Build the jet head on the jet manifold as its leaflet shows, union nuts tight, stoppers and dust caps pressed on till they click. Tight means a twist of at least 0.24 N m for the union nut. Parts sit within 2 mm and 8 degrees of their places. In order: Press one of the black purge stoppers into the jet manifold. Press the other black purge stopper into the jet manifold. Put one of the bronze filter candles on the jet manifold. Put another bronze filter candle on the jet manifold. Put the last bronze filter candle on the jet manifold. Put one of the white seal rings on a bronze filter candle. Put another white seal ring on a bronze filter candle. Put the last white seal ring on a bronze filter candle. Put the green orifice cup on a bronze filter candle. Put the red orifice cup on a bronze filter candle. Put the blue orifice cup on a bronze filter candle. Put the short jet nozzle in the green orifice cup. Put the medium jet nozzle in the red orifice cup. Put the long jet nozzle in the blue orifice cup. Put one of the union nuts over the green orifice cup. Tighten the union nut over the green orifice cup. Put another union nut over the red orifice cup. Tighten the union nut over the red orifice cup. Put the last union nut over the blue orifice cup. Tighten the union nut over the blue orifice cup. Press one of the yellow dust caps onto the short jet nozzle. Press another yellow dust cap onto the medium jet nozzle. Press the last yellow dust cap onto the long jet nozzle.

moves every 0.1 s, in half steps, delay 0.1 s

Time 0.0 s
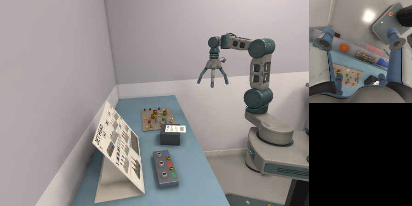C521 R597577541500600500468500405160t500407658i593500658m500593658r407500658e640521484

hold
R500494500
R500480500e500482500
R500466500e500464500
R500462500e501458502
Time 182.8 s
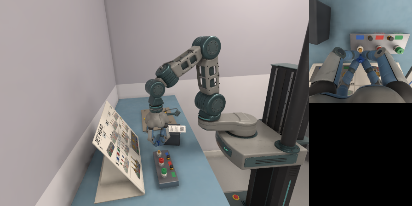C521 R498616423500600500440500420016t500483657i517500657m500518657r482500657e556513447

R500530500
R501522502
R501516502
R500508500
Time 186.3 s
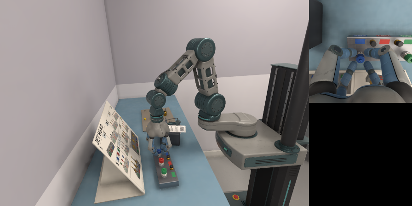C521 R498626423500600500440500420032t500475657i526500658m500526658r474500657e549515444

R501462507
R503454519500502500500
R506456547500504500500
R508462577500506500500
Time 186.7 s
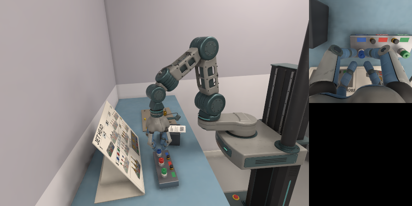C521 R498619425500600500439500421032t500475657i526500658m500526658r474500657e555514447

R511474599500506500500
R513482607502506499500
R514490612502506499500
R513494613500506497500
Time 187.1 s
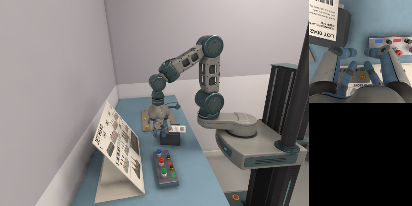C521 R500613444499600500436499423032t500475657i526500658m500526658r474500657e563513456

R513498613500508500500
R513500613500508500500
R514500612500508500500
R514500612502506499500
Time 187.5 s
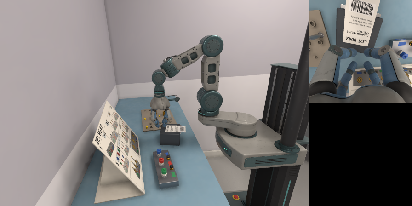C521 R503612468500600499432499427032t500475657i526500658m500526658r474500657e567513465

R513500613503506500500
R511500612501508502500
R513500613501508502500
R514500612502506499500
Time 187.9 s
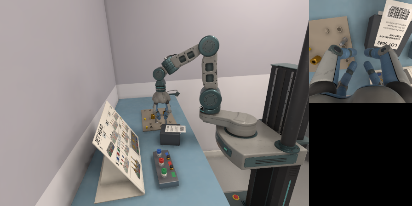C521 R506612492500600499428499430032t500475657i526500658m500526658r474500657e566513473

R514500612502506499500
R514500612500508500500
R514500612501508502500
R513500613501508502500
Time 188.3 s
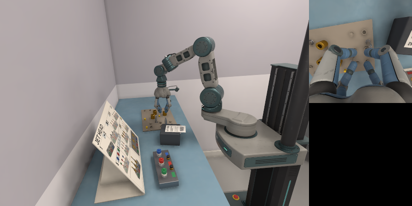C521 R509612516500600499425500434032t500475657i526500658m500526658r474500657e564514484

R511502612503506500500
R513502610503506500500
R513504610501508502500
R513506605501508502500
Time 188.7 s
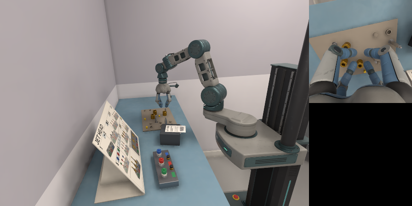C521 R511612540500600500422500437032t500475657i526500658m500526658r474500657e560518496

R511510593501506502500
R508510574503504500500
R506512550
R503512529500502500500
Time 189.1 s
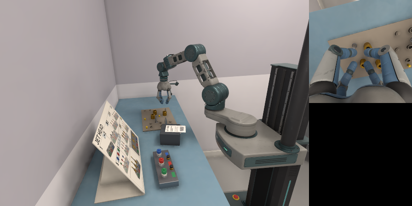C521 R514614560500600499419500441032t500475657i526500658m500526658r474500657e558524509

R500508513
hold
hold
hold
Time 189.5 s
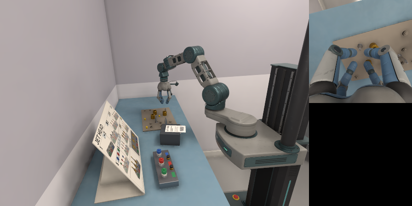C521 R514616564500600499419500442032t500475657i526500658m500526658r474500657e557526512

R500520500
R500542500
R502560499
R503562500
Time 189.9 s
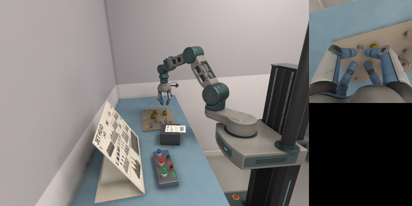C521 R514620564500600499419500442032t500475657i526500658m500526658r474500657e556527513

R503552500
R500540500
R500528500
R499520498
